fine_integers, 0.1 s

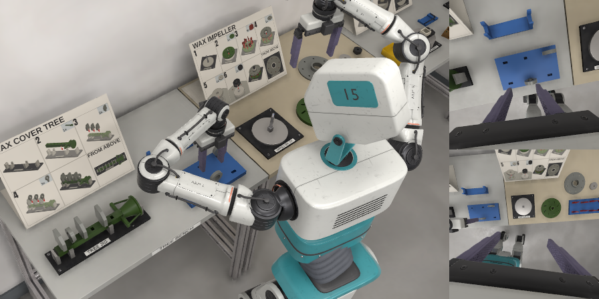R 436 -147 466, 0 0 -100, 0 -100 0, 128. L 401 206 150, 0 1 -100, 14 -99 -1, 64. Base. Camera -619 803 1631, 54 -34 -77, -46 -89 7
43573,-14726,46625,31411,-2,0,12800,40138,20596,14957,-31256,-2274,33,6380,0,0,0

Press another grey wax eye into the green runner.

43540,-14676,46651,31417,1,2,12800,40391,18425,12784,-31247,-3365,-43,6380,-27,1,3
